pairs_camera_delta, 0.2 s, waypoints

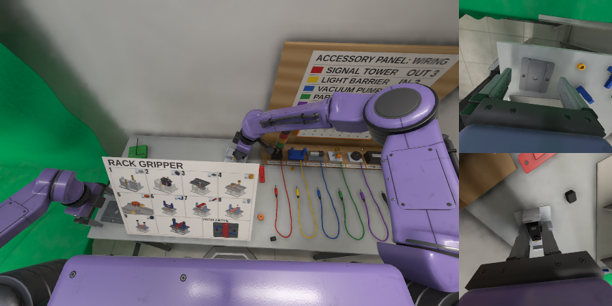R 41 2 759, -20 46 87, -35 79 -50, 27. L -429 192 633, 0 54 84, 12 -84 53, 94. Base. Head 1 58. Camera 1536, 0 -54 -84

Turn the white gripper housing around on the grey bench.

R: position x=+0 y=-5 z=-8 rotation rx=-0.5 ry=+0.4 rz=-0.3 grip=+7 | L: position x=+0 y=-1 z=+0
